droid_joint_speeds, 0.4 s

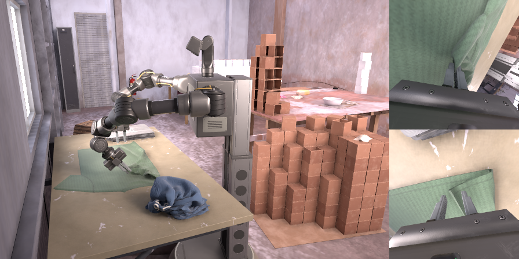R joints 98 45 -127 83 -60 9 24, 549 -437 846, 0 0 -100, -97 -26 0, 36. L joints 88 -4 -129 58 -64 57 -103, 472 47 835, -62 -17 -77, -74 -20 64, 4. Torso joints 734. Base. Camera 331 1533 1467, -13 -95 -27, -99 14 0

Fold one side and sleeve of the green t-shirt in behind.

[-0.09, -0.02, 0.00, -0.08, 0.06, 0.00, -0.04, 0.68, 0.00, -0.02, -0.02, -0.03, 0.00, 0.02, -0.01, 1.00, 0.000, 0.000, 0.000, 0.000]
